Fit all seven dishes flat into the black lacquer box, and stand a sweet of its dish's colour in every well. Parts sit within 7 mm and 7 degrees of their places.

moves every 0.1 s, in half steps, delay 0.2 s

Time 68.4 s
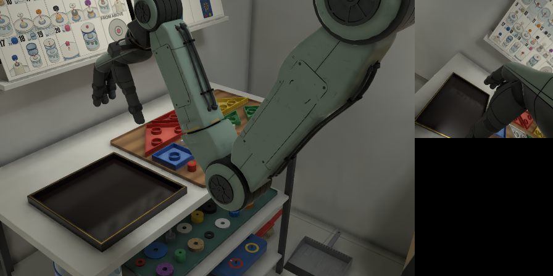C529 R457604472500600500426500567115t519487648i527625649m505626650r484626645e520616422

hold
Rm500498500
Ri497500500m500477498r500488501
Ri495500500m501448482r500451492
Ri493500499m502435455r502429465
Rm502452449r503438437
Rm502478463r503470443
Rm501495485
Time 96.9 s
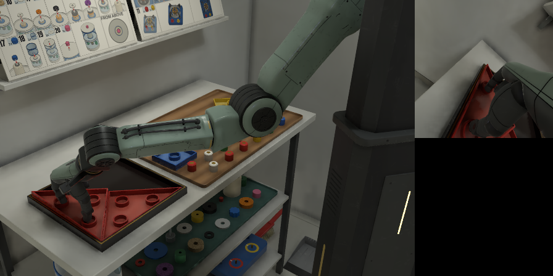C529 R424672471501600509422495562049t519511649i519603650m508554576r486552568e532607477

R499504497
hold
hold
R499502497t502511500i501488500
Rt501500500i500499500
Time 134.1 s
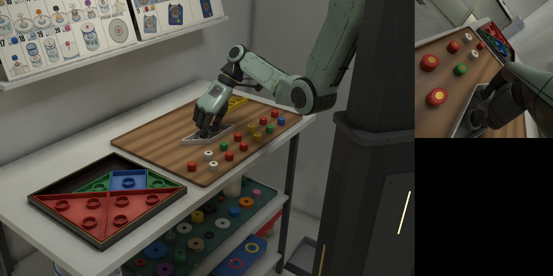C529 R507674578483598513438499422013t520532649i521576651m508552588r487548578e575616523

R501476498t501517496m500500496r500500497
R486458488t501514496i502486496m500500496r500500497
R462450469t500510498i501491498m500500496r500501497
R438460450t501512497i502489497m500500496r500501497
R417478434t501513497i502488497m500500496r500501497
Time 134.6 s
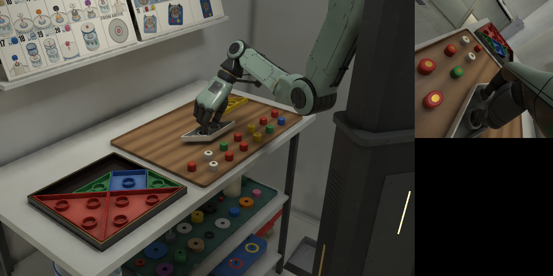C529 R506669577483598513437500422012t520533649i521576650m509553582r487548573e575617523

R406490424t501515496i502486496m500501497r500501497
R404496421t502516496i502484496
R405500423t502517496i502483495r500501498
R405500423r500502499
R406498422
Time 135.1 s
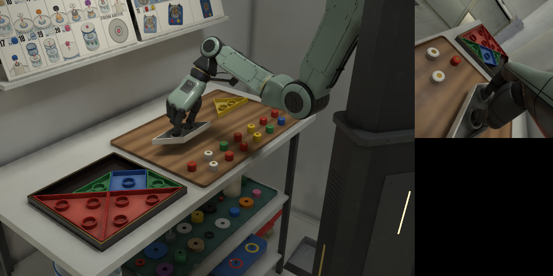C529 R483663558485598514438501422012t519534649i521577651m509554576r487550569e568616518

R406498422
R405498423
R403498422
R403498422
R405498423
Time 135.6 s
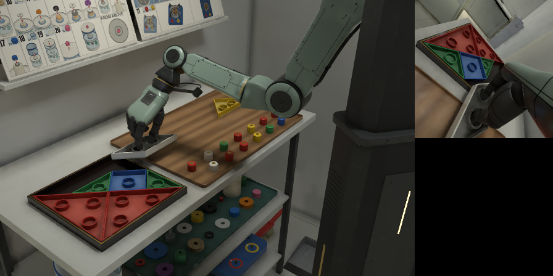C529 R457663537485598513438501422012t520534649i521576651m509554576r487552568e556613515

R405498423
R403500422
R408500425
R418502432
R436510449
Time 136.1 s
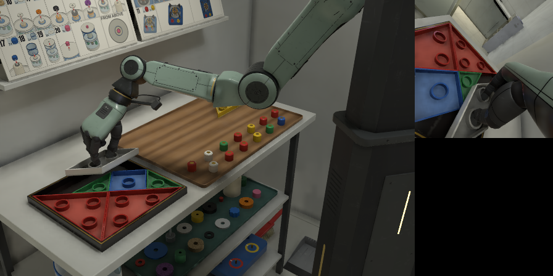C529 R430663515485598513438501422012t520534649i521576651m509554576r487552568e536605511

R461518471
R481518488
R495508497
hold
hold
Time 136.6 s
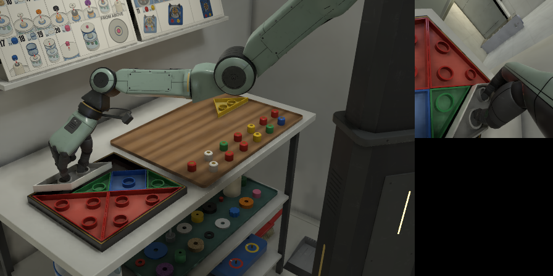C529 R415667503484598513438501422012t520534649i521576651m509554576r487552568e523595508

hold
R498500499
R496502498
R498504499
R500506500500502500500
